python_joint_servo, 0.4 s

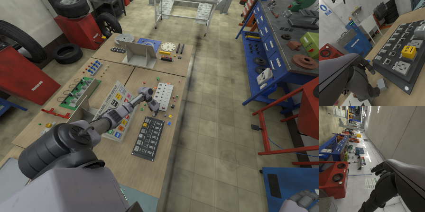R joints -11 52 135 154 46 -163, 509 -376 1269, 72 -62 -30, 67 53 52, 96, tips 15 -12 123, 26 105 124, 5 106 125, -16 106 122, -40 102 103. L joints 12 30 68 67 -85 -94, 422 402 911, 1 -2 -100, -19 98 -2, 22, tips 15 -20 124, 23 -72 126, 5 -44 74, -11 -40 66, -27 -38 60. Torso joints 667. Base. Camera 201 51 1763, 31 38 -87, 78 -63 0
right.servo_j([-0.199, 0.900, 2.351, 2.692, 0.805, -2.846])
right.gripper.move(0.096)
right.move_thumb(0.015, -0.012, 0.123)
right.move_index(0.026, 0.105, 0.124)
right.move_middle(0.005, 0.106, 0.125)
right.move_ring(-0.016, 0.106, 0.122)
right.move_little(-0.040, 0.102, 0.103)
left.servo_j([0.218, 0.516, 1.188, 1.178, -1.477, -1.642])
left.gripper.move(0.022)
left.move_thumb(0.015, -0.020, 0.124)
left.move_index(0.023, -0.072, 0.126)
left.move_middle(0.005, -0.044, 0.074)
left.move_ring(-0.011, -0.040, 0.066)
left.move_little(-0.027, -0.038, 0.060)
torso.move(0.667)
base.move(0.000, 0.000, 0.000)

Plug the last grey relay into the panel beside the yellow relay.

left.servo_j([0.280, 0.477, 1.023, 1.144, -1.453, -1.751])
left.gripper.move(0.023)
left.move_index(0.023, -0.073, 0.126)
left.move_ring(-0.011, -0.040, 0.067)
left.move_little(-0.027, -0.038, 0.059)
